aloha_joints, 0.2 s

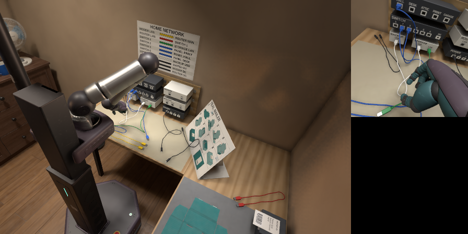R joints 35 65 39 143 8 -58 -16, 376 101 130, 7 37 -93, 98 -18 1, 13, tips 16 27 124, 15 66 125, 7 44 74, -10 40 66, -22 39 59. Torso joints 782. Base. Camera -411 -650 997, 71 29 -64, 45 -89 9
[0.610, 1.139, 0.674, 2.491, 0.143, -1.005, -0.286, 0.13, 0.016, 0.027, 0.124, 0.015, 0.066, 0.125, 0.007, 0.044, 0.074, -0.010, 0.040, 0.066, -0.022, 0.039, 0.059, 0.782, 0.000, 0.000, 0.000]

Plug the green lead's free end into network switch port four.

[0.730, 1.168, 0.621, 2.428, -0.154, -0.765, -0.332, 0.13, 0.016, 0.027, 0.124, 0.015, 0.067, 0.125, 0.006, 0.043, 0.074, -0.010, 0.040, 0.066, -0.021, 0.039, 0.060, 0.782, 0.000, 0.000, 0.000]
